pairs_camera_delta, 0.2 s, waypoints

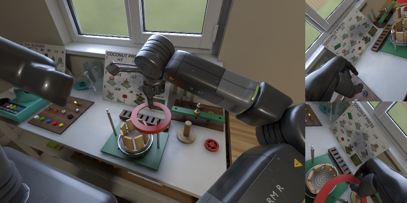R -7 6 500, 5 83 56, -6 -56 83, 5, tips 16 33 124, 16 60 125, 6 45 63, -10 43 56, -22 42 51. L -402 -32 585, 4 77 64, -71 47 -53, 14, tips 15 -26 124, 15 -67 126, 7 -43 74, -10 -40 66, -22 -39 59. Base. Camera 1288, -4 -77 -64

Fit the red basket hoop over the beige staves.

R: position x=-54 y=-15 z=+25 rotation rx=+0.2 ry=+0.2 rz=+0.3 grip=-5 thumb thumb_x=+3 thumb_y=+28 thumb_z=-12 index index_x=+5 index_y=-27 index_z=-12 middle middle_x=+0 middle_y=+0 middle_z=+0 ring ring_x=+0 ring_y=+0 ring_z=+0 little little_x=+1 little_y=-1 little_z=+0 | L: position x=+0 y=+0 z=+0 rotation rx=+0.0 ry=+0.0 rz=+0.0 thumb thumb_x=+0 thumb_y=+1 thumb_z=+0 index index_x=+0 index_y=+0 index_z=+0 middle middle_x=+0 middle_y=+0 middle_z=-1 ring ring_x=+0 ring_y=+0 ring_z=+0 little little_x=+1 little_y=+0 little_z=-1 | base forward=+0 left=+0 turn_left=+0.0
